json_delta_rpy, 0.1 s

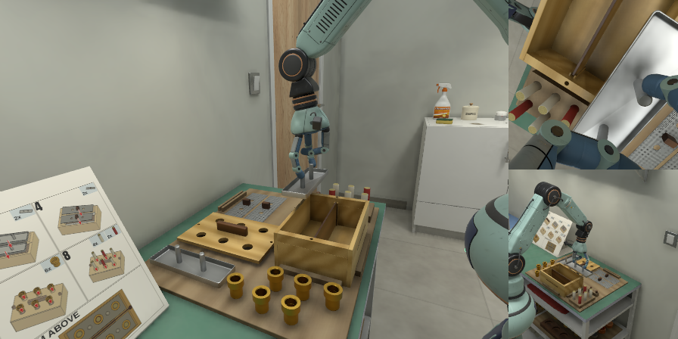R 417 111 185, -20 -6 -98, 94 28 -20, 74, tips 0 27 97, 47 28 148, -47 27 147. Base. Camera 42 701 399, 68 -66 -30, -71 -71 -5

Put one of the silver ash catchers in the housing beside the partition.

{"arm": {"position": {"x": -22.2, "y": 8.4, "z": 0.2}, "grip": 0.42}}
